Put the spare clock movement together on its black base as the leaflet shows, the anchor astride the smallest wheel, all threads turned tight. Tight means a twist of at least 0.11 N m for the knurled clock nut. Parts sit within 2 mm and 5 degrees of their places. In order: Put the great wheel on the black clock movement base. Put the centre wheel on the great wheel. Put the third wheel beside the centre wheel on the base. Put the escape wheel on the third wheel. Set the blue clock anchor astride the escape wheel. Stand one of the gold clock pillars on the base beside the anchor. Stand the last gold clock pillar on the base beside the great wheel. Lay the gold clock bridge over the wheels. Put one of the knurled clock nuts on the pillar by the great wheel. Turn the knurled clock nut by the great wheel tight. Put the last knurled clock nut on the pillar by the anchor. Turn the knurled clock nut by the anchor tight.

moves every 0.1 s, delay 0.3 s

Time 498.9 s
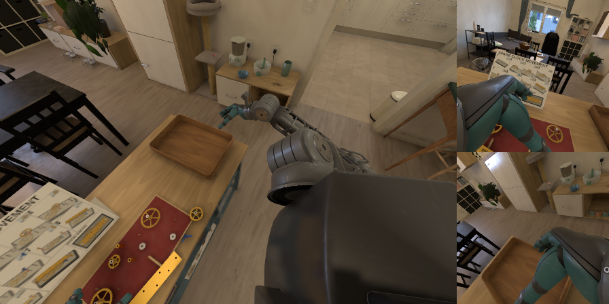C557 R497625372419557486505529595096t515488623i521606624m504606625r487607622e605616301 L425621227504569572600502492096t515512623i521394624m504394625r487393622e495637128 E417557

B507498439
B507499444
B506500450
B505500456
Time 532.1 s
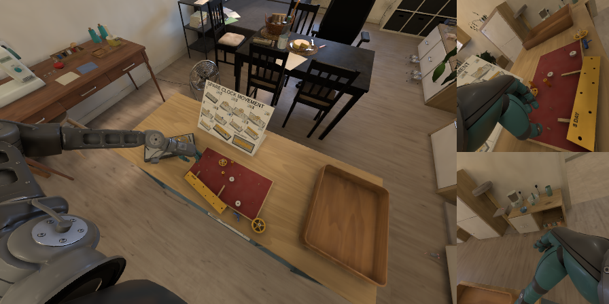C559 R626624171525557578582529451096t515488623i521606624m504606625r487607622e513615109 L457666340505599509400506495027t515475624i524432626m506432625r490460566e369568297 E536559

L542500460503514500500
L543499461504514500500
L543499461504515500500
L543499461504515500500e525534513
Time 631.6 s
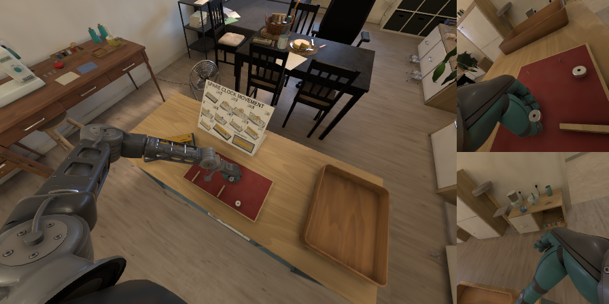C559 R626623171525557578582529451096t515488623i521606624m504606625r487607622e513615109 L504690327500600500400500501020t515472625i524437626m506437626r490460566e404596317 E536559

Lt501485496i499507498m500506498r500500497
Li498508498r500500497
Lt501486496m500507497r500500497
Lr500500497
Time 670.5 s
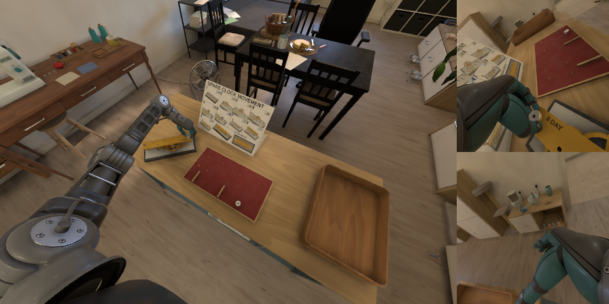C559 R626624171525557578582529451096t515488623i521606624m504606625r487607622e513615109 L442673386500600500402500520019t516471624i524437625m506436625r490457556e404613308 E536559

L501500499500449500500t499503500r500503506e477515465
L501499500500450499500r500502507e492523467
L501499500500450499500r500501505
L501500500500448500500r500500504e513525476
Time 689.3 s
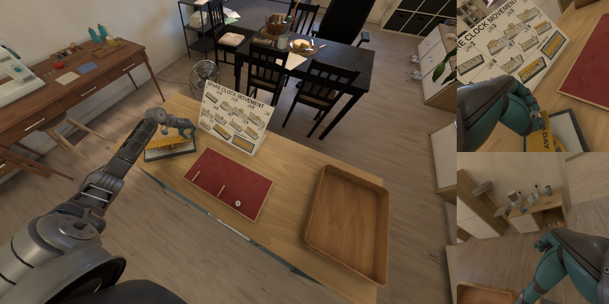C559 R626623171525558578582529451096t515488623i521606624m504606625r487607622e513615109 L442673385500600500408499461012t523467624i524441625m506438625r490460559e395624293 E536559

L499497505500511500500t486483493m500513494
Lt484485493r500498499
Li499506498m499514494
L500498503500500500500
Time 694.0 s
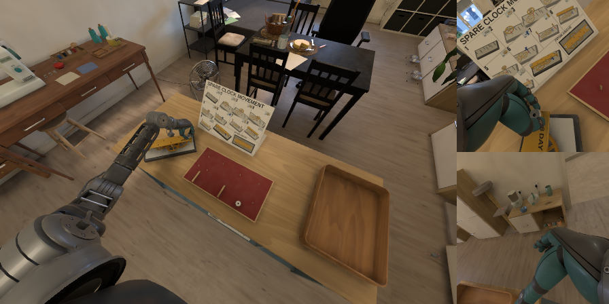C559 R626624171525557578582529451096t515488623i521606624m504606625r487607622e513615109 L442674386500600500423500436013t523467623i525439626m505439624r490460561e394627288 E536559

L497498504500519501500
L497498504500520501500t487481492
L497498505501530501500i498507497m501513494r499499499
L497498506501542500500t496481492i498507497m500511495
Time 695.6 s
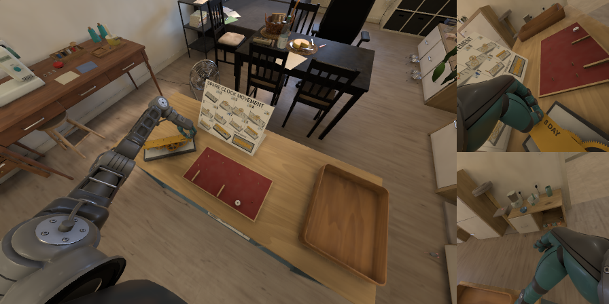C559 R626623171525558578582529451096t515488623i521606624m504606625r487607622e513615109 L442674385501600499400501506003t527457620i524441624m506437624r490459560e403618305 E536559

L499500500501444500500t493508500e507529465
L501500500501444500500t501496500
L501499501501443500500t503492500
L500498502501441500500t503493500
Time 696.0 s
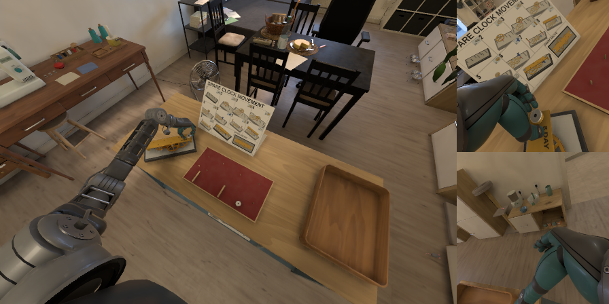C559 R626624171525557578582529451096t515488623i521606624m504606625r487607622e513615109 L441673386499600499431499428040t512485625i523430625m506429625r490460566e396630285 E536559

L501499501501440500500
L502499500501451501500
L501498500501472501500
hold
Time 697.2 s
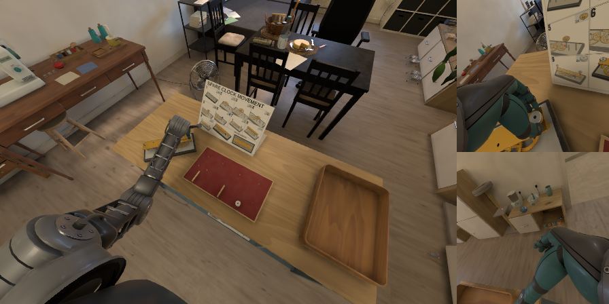C559 R626623171525557578582529451096t515488623i521606624m504606625r487607622e513615109 L442673386500600500535500406026t515474625i524433625m507432625r490460566e416641279 E536559

L499500500500533500500i500501500m500506500
L499501499500547500500t500498499i499502499m500501499
L499501499500555499500t501487497i498507498m500504498r500500498
L501501498500556499500t502478494i498513496m499508496r500500497e467474517
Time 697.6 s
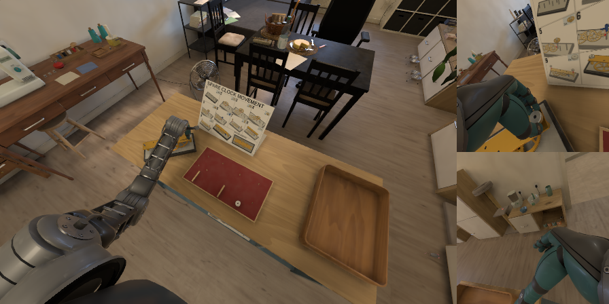C559 R626623171525557578582529451096t515488623i521606624m504606625r487607622e513615109 L442673386500600500519500402021t515474625i524438626m507437626r490460566e412640279 E536559

L501500498500555499500t502474491i497517494m499512494r500500497
L501501499499555499500r500500497e494477530
L502501498499556499500t500477491i497519493m500509495r500500497
L503500497499555499500t498478492i498521493m500507497r500500497
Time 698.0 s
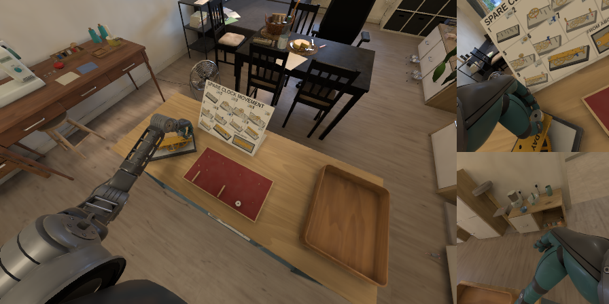C559 R626623171525557578582530452096t515488623i521606624m504606625r487607622e513615109 L441673386499600500451499413017t517471624i524437626m506440625r490459565e397632283 E536559

L503500496499544499500t495478492i498522492m500505498r500500497
L502499495499530499500
L501500494498521500500t501478492i497525491r500499497
L500501497500500500500
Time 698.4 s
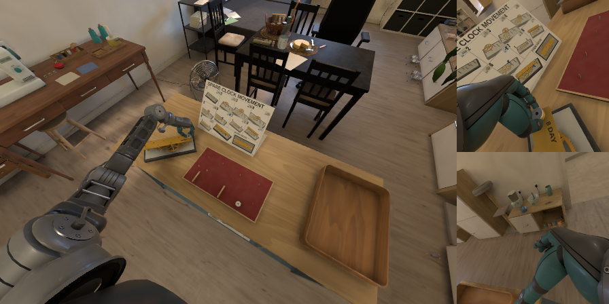C559 R626623172525557578582530451096t515488623i521606624m504606625r487607622e513615109 L441673387499600501404499471013t517468623i523434627m505446623r490459561e398622296 E536559

Lt507484494i498521493m500504498
Lt506482493i498518494m500506498r500499499
Lt507487495i498515496m500504499
Lt506492498i498511497m500501501
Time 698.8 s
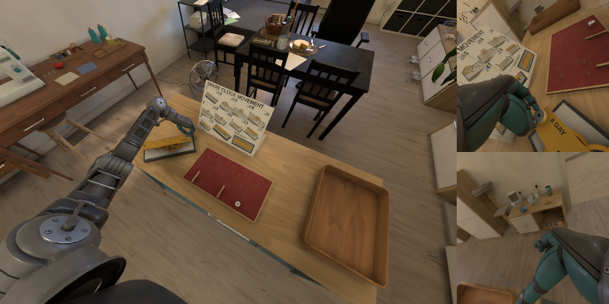C559 R626623172525557578582529451096t515488623i521606624m504606625r487607622e513615109 L442672388501600502400501497001t511460621i523438626m505449622r490459557e402619303 E536559

L499501498500500500500t505494498i498509497r500500501
hold
Lt505492497i498510496m500502498r500500502
Lt505491497m500503498r500500501
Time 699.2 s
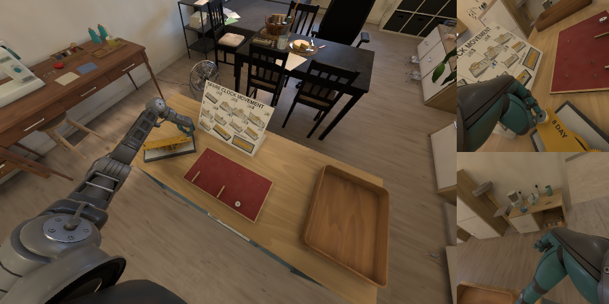C559 R626623172525557578582529451096t515488623i521606624m504606625r487607622e513615109 L442671388501600502400502493000t511459621i524443626m505449623r490458556e401619301 E536559

Lt505490496i497511496
L499500499500500500500t506489495m500504498
Lt506488495i497512495r500500499
Lt506487495
Lt506485494i498513494m500505497
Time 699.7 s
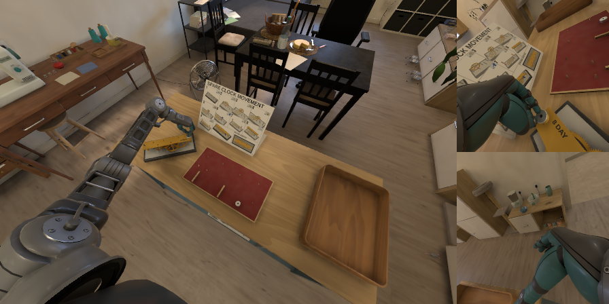C559 R626623171525557578582529451096t515488623i521606624m504606625r487607622e513615109 L442671388502600503400502493000t511459621i524443626m506449623r490458558e401619302 E536559

Lt506487495i498512495m500504498
Lt505496498i498505497m500497500r500501502
Lt504511502i500493500m500486503r500502506
Lt504518503i499488500m500482503r500502507
L500500500t503519503i501486500m500485502r500501506
Lt500510501i500492500
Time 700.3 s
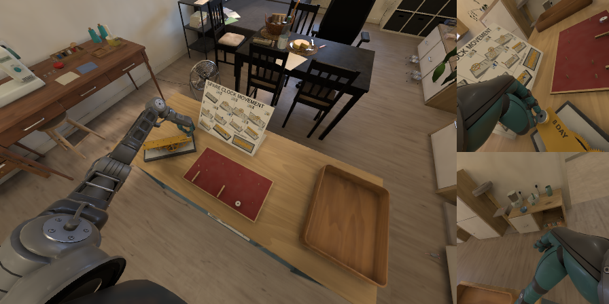C559 R626623171525557578582529451096t515488623i521606624m504606625r487607622e513615109 L442671388502600503400503493000t511459621i524443625m506448622r490458558e401619302 E536559

Lt500503500
hold
hold
hold
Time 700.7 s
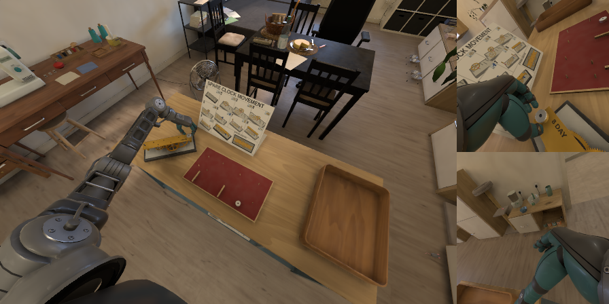C559 R626623171525557578582529451096t515488623i521606624m504606625r487607622e513615109 L442671388502600503400502493033t515478624i524429625m506430625r490460565e401619302 E536559

L498507493497493502500t500499500
L496513487495484503500
L496512488496474503500
L499506494499466501500
L500503498500462500500
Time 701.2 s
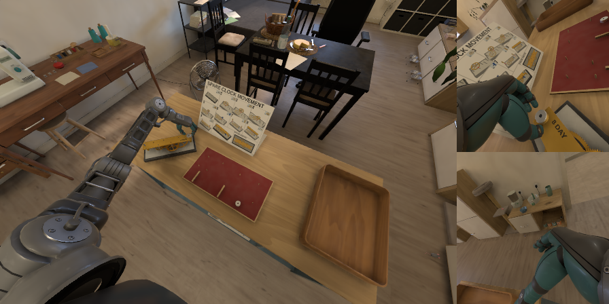C559 R626623172525557578582529451096t515488623i521606624m504606625r487607622e513615109 L442671388501600502401501489033t515478624i524429625m506429625r490460566e400620301 E536559

L500503498501464500500
L500503498501476500500t502501501m500501500
Lt502498500i500501500m500503499
Lt502493499i499504499m500506498r500499498
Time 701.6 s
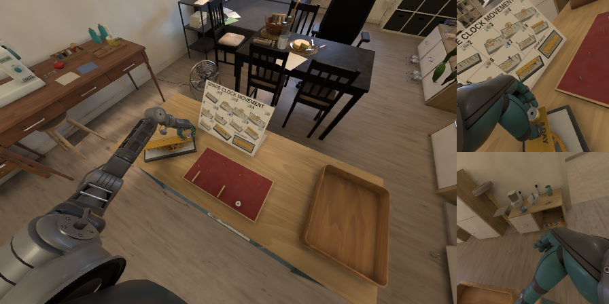C559 R626623171525557578582529451096t515488623i521606624m504606625r487607622e513615109 L441674385499600498414498448032t514476624i524429625m506428625r490460566e394625290 E536559

Lt502488498i499505499m499509498r500500497
Lt502487497i499505499m499510497r500500497
L499503498499501500500t502483495i499508498m499513496r500500497
L498503497499502501500t502482493i499510497m499515495r500500497
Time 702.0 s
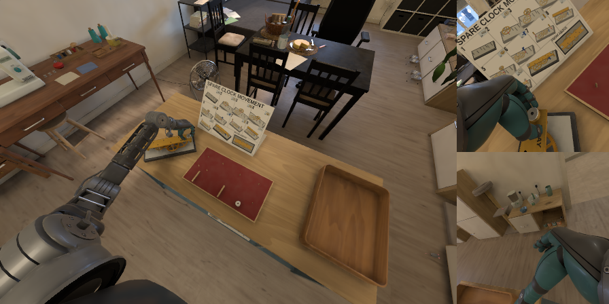C559 R626623171525557578582529451096t515488623i521606624m504606625r487607622e513615109 L441674385499600499427498432032t514476624i524431625m507426626r490460565e392627286 E536559

L497502498499503501500r500500497
L497502498500503501500t503482493i499511497m499518494r500499497
L498502498499503501500r500499497
L498502498499505501500t502482493i499512497
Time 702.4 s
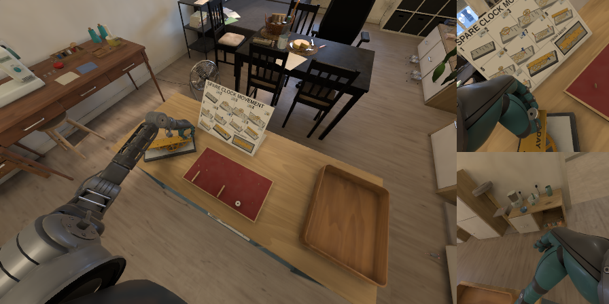C559 R626623172525557578582529451096t515488623i521606624m504606625r487607622e513615109 L442674385499600499426499433020t515466622i523434624m506427626r490460560e392627287 E536559

L497502498499509500500r500499498
L497502499499514500500
L497502500499516501500t503480493m499518494r500499499
L497502500499516501500
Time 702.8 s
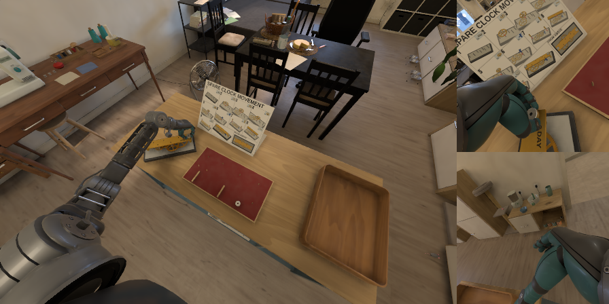C559 R626623172525557578582529451096t515488623i521606624m504606625r487607622e513615109 L442674385499600499423499437019t515466622i523435624m506428625r490459557e392626287 E536559

L498502499500516501500
L498502499499517500500t501480492i498511497r500499500
L498502499499517500500
L499502499499517501500
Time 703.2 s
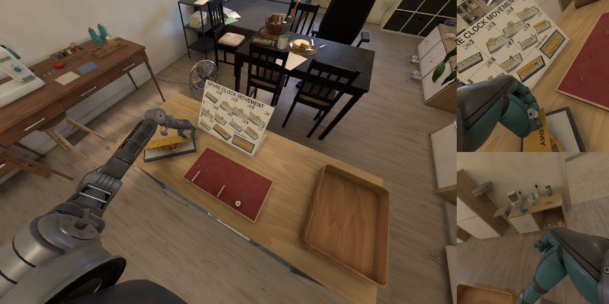C559 R626623171525557578582529451096t515488623i521606624m504606625r487607622e513615109 L441674384499600499411499454015t517464622i524437624m505431625r490457556e393624291 E536559

L499502499500517501500t498481492i498512496m501514495
L499502498499517500500
R500500499 L498502498499513500500t495480492m501512496
L499501499500498500500
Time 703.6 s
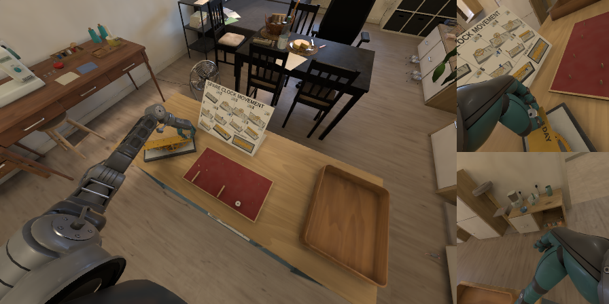C559 R626623172525557578582529451096t515488623i521606624m504606625r487607622e513615109 L441674385499600499403499475014t520464622i523436625m505433625r490457556e396622296 E536559

Lt492480492m501511496
hold
hold
Lt492480491
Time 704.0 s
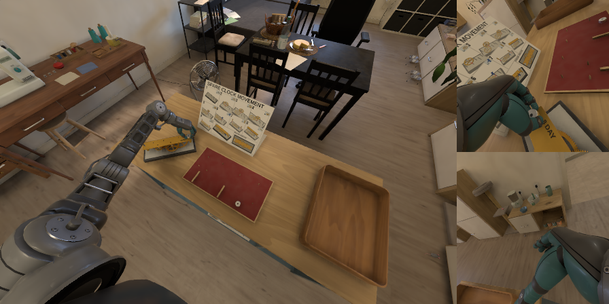C559 R626623172525557578582529451096t515488623i521606624m504606625r487607622e513615109 L441674385500600499401499487014t521465623i523436625m505434625r490457556e398620299 E536559

Lt496485494i500510497m500509496
Lt498495498i500503499m500503499
Lt500501500i500499500m500499500
L500501499t500503500i499497500m500497500
Lt499505500i499495500m500495500
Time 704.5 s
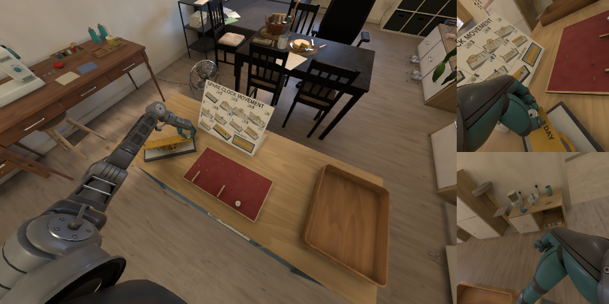C559 R626623171525557578582529451096t515488623i521606624m504606625r487607622e513615109 L441674385500600499401499483015t520465623i523436625m506433625r490457556e398621298 E536559

Lt497510501i500493500r500502504
Lt495513502i501496500m501499500r500503506
Lt494513502r500503507
Lt494511502r500501505
Lt494509502m500501500r500500504
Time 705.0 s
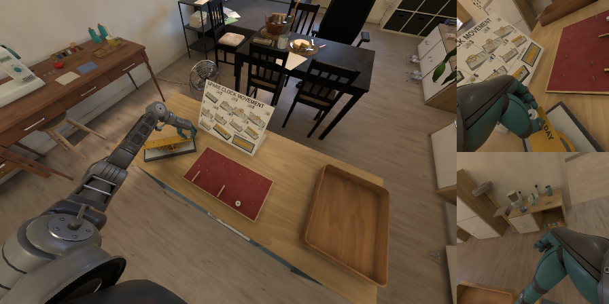C559 R626623171525557578582529451096t515488623i521606624m504606625r487607622e513615109 L442674385499600499401499484024t520469622i522430625m506428625r490457557e398621298 E536559

Lt495506501
hold
Li500500501
L499502500500498500500t499500500i500498501
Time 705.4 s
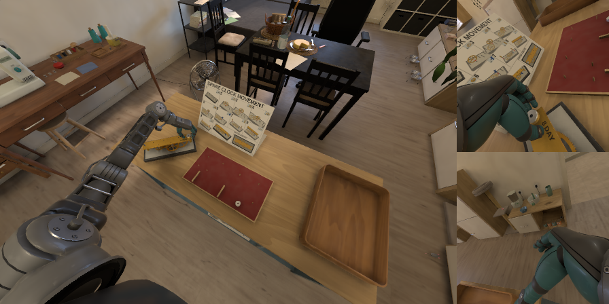C559 R626623171525557578582529451096t515488623i521606624m504606625r487607622e513615109 L442674385499600499401499484036t515480625i523429625m506429625r490460565e398621298 E536559

L499501501501492500500t501493499i500501500m500503499
L499499502501485499500t502496500m500501500
L500499501501477499500
L501499501501471499500m500499500
L501500500501468500500
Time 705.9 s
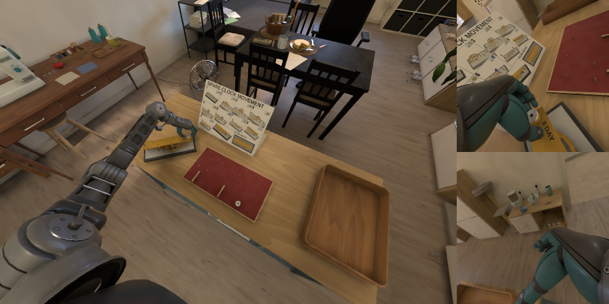C559 R626623171525557578582529451096t515488623i521606624m504606625r487607622e513615109 L441674385499600499402498479036t513480625i523428626m506430625r490460566e397621298 E536559

L500500499501470500500
L500499500501481499500
hold
L500500501500499500500
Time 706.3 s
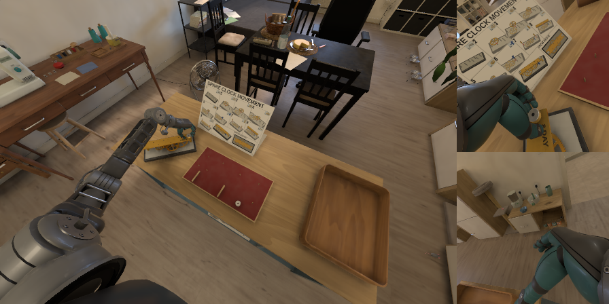C559 R626623171525557578582529451096t515488623i521606624m504606625r487607622e513615109 L441673386499600500417499445032t515477625i523429625m506430625r490460566e392624290 E536559

hold
hold
L501500500500501500500t500493499i500504500m500504500
L501499501500502500500
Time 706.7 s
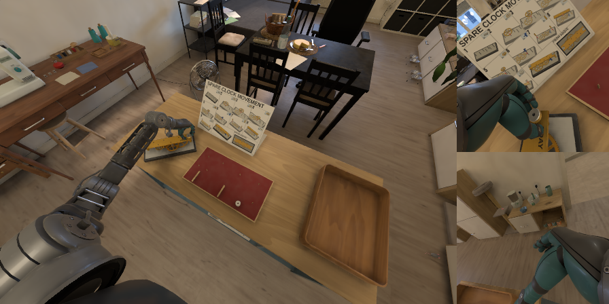C559 R626623171525557578582529451096t515488623i521606624m504606625r487607622e513615109 L441673386500600501427500431032t515477625i523429625m506430625r490460566e391626287 E536559

L501499501500503500500i500504500m500504500
L500500500500503500500t500497500i500504500m500504500
L500500500500504500500t500497500i500504500m500505500
L500500500500505500500t500502500i500505500m500499500
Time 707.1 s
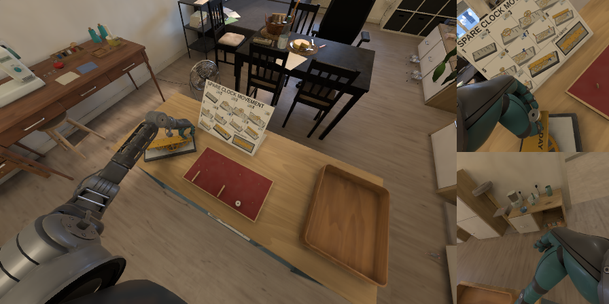C559 R626623171525557578582529451096t515488623i521606624m504606625r487607622e513615109 L442673386500600500426500433023t515471624i523433625m506433625r490460566e391626287 E536559

L500500500500509500500t501492498i500504499m500504498r500500499
L500501499499513500500t502480493i499508497m500509496r500500497
L499500499499516500500t502479493
L500500500500517500500t501483494r500500497
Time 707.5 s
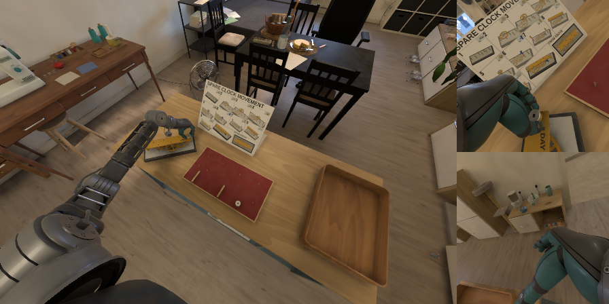C559 R626623171525557578582529451096t515488623i521606624m504606625r487607622e513615109 L442673386500600501420500439020t515471624i524436626m506435625r490460566e392625289 E536559

L501500499500517500500t499481493i498511496m499510496r500500497
L501500499500516500500t498479492i498512496m499511496
L501500499500512500500t498476491i498513496m500512495r500500497
L500500500500508500500
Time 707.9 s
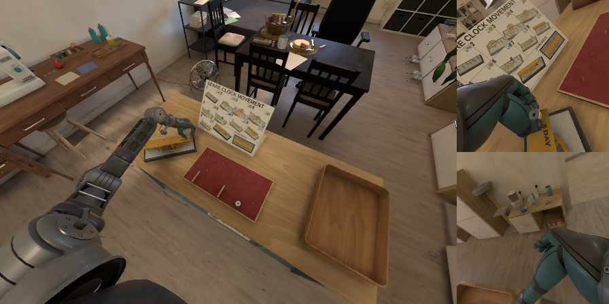C559 R626623171525557578582529451096t515488623i521606624m504606625r487607622e513615109 L442673386500600500410500456017t518468624i524435625m506436625r490460562e393623292 E536559

L500500500500506500500i499511496r500499497
L500500500500506500500t497476490
L500500500500505500500
L500500500500505500500t495476490i498510497r500499499
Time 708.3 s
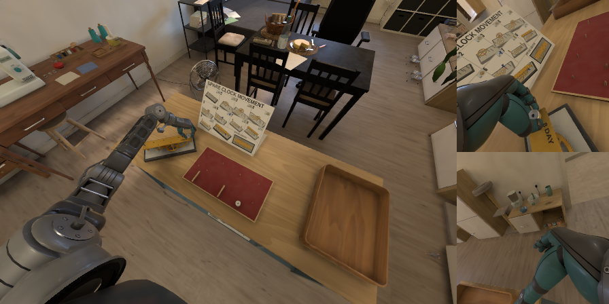C559 R626623171525557578582529451096t515488623i521606624m504606625r487607622e513615109 L442673386500600500404500471016t519468624i523437625m506436625r490460559e395622295 E536559

L501499500500506500500
L501500500499506500500
L500500500499506500500
L500500500500500500500t493477490r500499499
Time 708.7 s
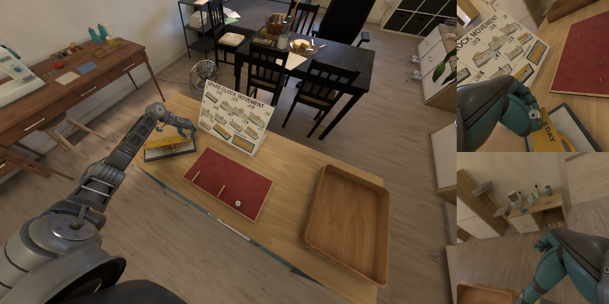C559 R626623171525557578582529451096t515488623i521606624m504606625r487607622e513615109 L442673386500600501403500478016t520467623i524437625m506436625r490458557e396621297 E536559

hold
hold
hold
Lt492477491
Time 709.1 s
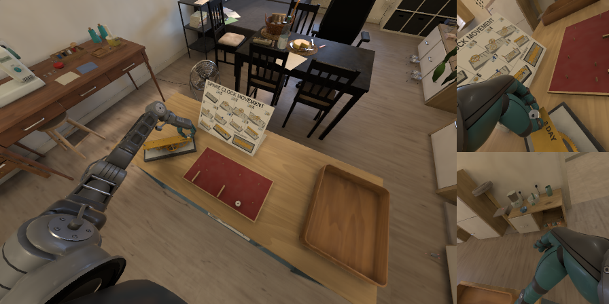C559 R626623171525557578582529451096t515488623i521606624m504606625r487607622e513615109 L442673386500600500402500481016t519468623i523437625m506436625r490457556e397620298 E536559

Lt497480493i499509497m500511496
Lt496490497i500504499m500505498
Lt500501500i500499500m500499500
Lt500502500i500497500m500497500
Lt499504500i500496500m500495500
Lt497507500i500494500m500494500r500501503
Lt496507500m500496500r500503506
Lr500502508
Lt498502501
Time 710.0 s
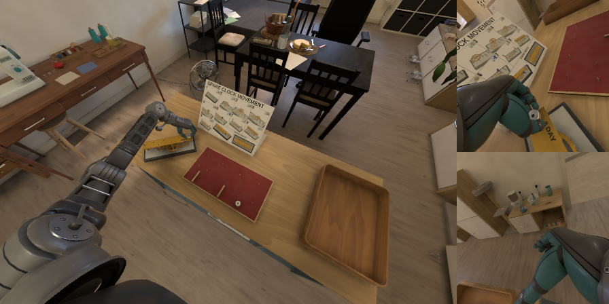C559 R626623171525557578582529451096t515488623i521606624m504606625r487607622e513615109 L442673386500600500402500480022t520471624i524434625m506433625r490457555e397620298 E536559

Lr500500504
Lt499500500
Li500500501
Lr500500501
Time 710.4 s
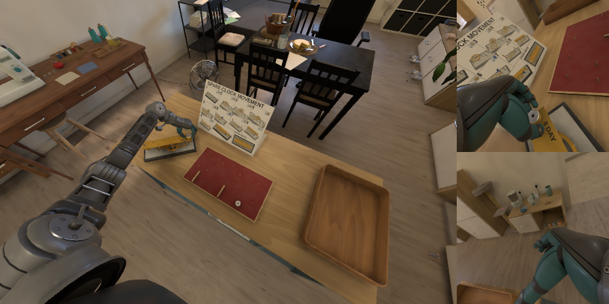C559 R626623171525557578582529451096t515488623i521606624m504606625r487607622e513615109 L442673386500600500402500481033t516477624i524429625m506429625r490459563e397620298 E536559

Lt499503500i500497500m500497500
L501493499t500505501i500495500m500495501
L502484497500501500500
L510480487500504500500t500503500m500498500
L520483473500506500500
L530490460500508500500
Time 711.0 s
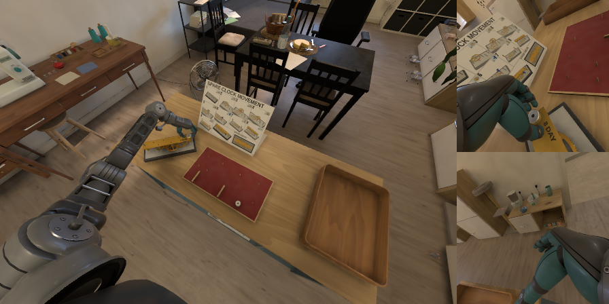C559 R626623171525557578582529451096t515488623i521606624m504606625r487607622e513615109 L442673385500600500402500481038t515480624i524427625m506426625r490460566e397620298 E536559

L534495454500509500500
L536498453499510499500
L536500453499510499500
L536500452499510499500
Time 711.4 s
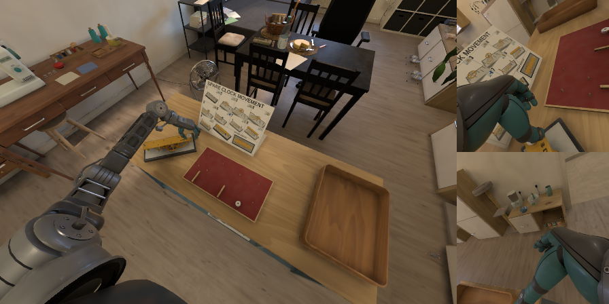C559 R626623171525557578582529451096t515488623i521606624m504606625r487607622e513615109 L449666376499600501401499488043t515483624i524424626m506424625r490460566e392621294 E536559

L536500452500510500500
L536500453500510500500
L536500453500510500500
L536500453499510499500
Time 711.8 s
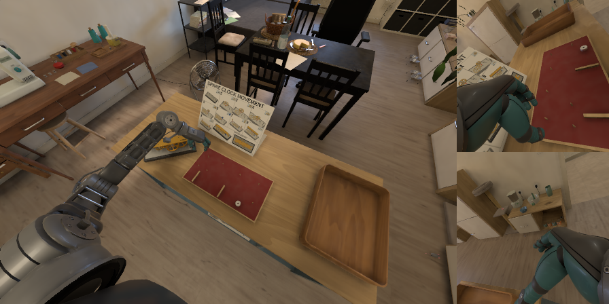C559 R626623171525557578582529451096t515488623i521606624m504606625r487607622e513615109 L464665357500600500400500502043t515483624i524424626m506424625r490460566e390625287 E536559

L536500453499510499500
L536499453499510499500
L536499453500510500500
L536499453500510500500e518513496
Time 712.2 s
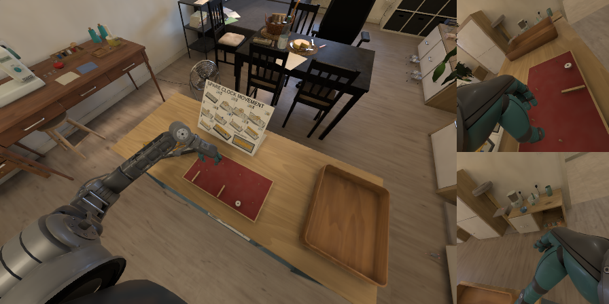C559 R626623171525557578582529451096t515488623i521606624m504606625r487607622e513615109 L479666337499600501401499516043t515483624i524424626m506424625r490460566e391628284 E536559

L536499453500510500500e522514496
L536504453499510499500
L535510455500510499500
L529522462500509500500
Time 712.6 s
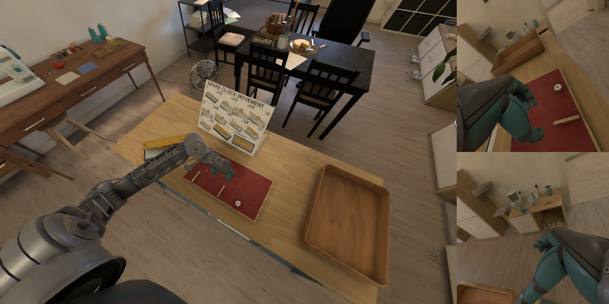C559 R626623171525557578582529451096t515488623i521606624m504606625r487607622e513615109 L494665318499600501405499530043t515483624i524424626m506424625r490460566e397632283 E536559

L522533472500509500500
L512536483499508500500
L505531492500506499500
L501519498
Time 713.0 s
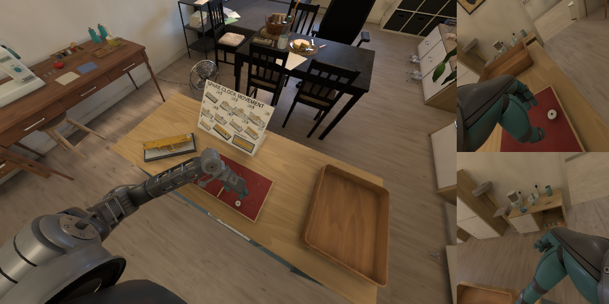C559 R626623171525557578582529451096t515488623i521606624m504606625r487607622e513615109 L508670300500600501410499543043t515483624i524424626m506424625r490460566e406638281 E536559

L500509500500501500500
hold
hold
L500499500
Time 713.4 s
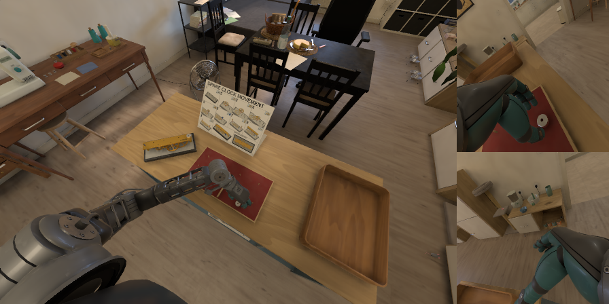C559 R626623171525557578582529451096t515488623i521606624m504606625r487607622e513615109 L511682295500600500414500550043t515483624i524424626m506424625r490460566e409640278 E536559

hold
hold
L500499501
hold
hold
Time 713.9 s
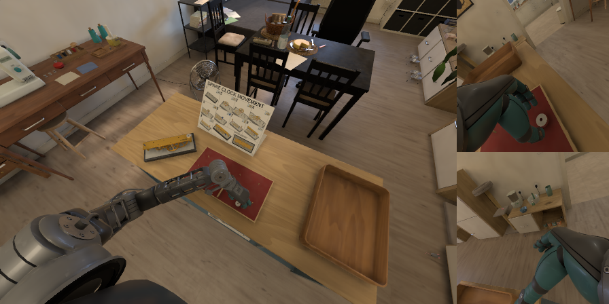C559 R626623171525557578582529451096t515488623i521606624m504606625r487607622e513615109 L511683295500600500414500551043t515483624i524424626m506424625r490460566e409640279 E536559

hold
Lt500497500i500502500
L500503499t500493499i500504499m500503499r500500499
L500505499t500499500i500501500m500501500r500501500
L500506499t500501500
L500506499r500500501
L499507499
